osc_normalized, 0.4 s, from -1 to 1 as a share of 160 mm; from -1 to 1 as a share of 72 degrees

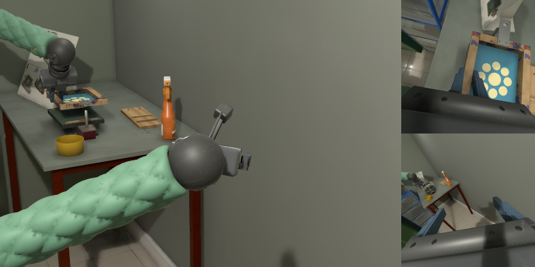R 817 -335 243, 34 90 -27, 91 -39 -13, 110. L 490 660 110, -15 53 -83, 97 26 -1, 20. Base. Camera 584 -1394 639, 18 93 -31, 98 -19 -1

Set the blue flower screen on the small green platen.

[0.002, 0.000, -0.002, 0.000, 0.000, 0.000, -1.00, -0.042, -0.019, -0.002, 0.001, -0.004, -0.001, 0.99, 0.000, 0.000, 0.000]
